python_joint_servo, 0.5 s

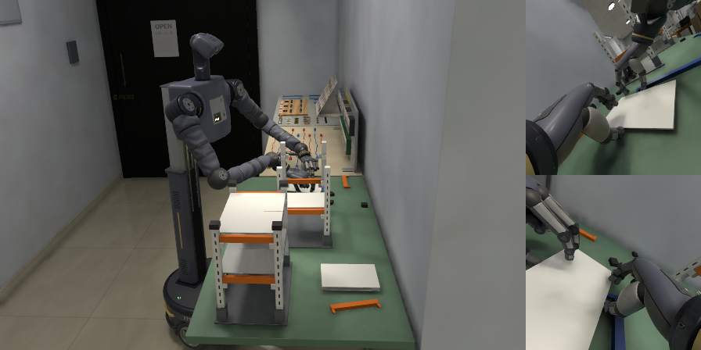R joints 33 10 -71 92 -10 -64 70, 514 86 23, 24 16 -96, 95 17 26, 41, tips 13 19 125, 24 74 125, 7 74 125, -10 40 66, -21 39 60. L joints 5 51 -32 90 143 -33 -102, 486 211 34, 35 -53 -77, -49 60 -63, 43, tips 13 -16 124, 23 -74 125, 6 -74 125, -10 -40 66, -22 -39 60. Torso joints 770. Base. Camera 1240 -1860 903, -41 84 -36, 90 42 -4
right.servo_j([0.576, 0.179, -1.241, 1.604, -0.183, -1.114, 1.228])
right.gripper.move(0.041)
right.move_thumb(0.013, 0.019, 0.125)
right.move_index(0.024, 0.074, 0.125)
right.move_middle(0.007, 0.074, 0.125)
right.move_ring(-0.010, 0.040, 0.066)
right.move_little(-0.021, 0.039, 0.060)
left.servo_j([0.082, 0.881, -0.550, 1.567, 2.496, -0.570, -1.778])
left.gripper.move(0.043)
left.move_thumb(0.013, -0.016, 0.124)
left.move_index(0.023, -0.074, 0.125)
left.move_middle(0.006, -0.074, 0.125)
left.move_ring(-0.010, -0.040, 0.066)
left.move_little(-0.022, -0.039, 0.060)
torso.move(0.770)
base.move(0.000, 0.000, 0.000)

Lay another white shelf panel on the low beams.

right.servo_j([0.547, 0.225, -1.198, 1.647, -0.163, -1.020, 1.288])
right.gripper.move(0.040)
right.move_thumb(0.019, 0.020, 0.125)
left.servo_j([0.019, 0.793, -0.409, 1.500, 2.532, -0.723, -1.805])
left.gripper.move(0.026)
left.move_thumb(0.018, -0.024, 0.124)
left.move_index(0.023, -0.073, 0.126)
left.move_little(-0.021, -0.039, 0.060)
base.move(0.000, 0.000, 0.001)
